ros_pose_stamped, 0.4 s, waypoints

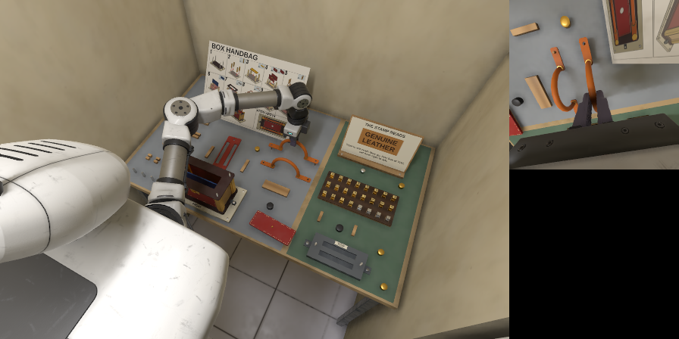R 823 -84 101, 0 0 -100, 100 0 0, 11. Base. Camera 142 -304 1007, 47 27 -84, 44 -89 -4
pose: {position: {x: 0.8233, y: -0.0842, z: 0.1006}, orientation: {x: -0.709, y: -0.705, z: 0.001, w: 0.000}}
gripper: {position: 0.0108}
base: {forward: 0.0000, left: 0.0000, turn_left: 0.000}

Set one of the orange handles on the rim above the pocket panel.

pose: {position: {x: 0.7935, y: -0.0559, z: 0.1601}, orientation: {x: -0.709, y: -0.706, z: 0.001, w: 0.000}}
gripper: {position: 0.0000}
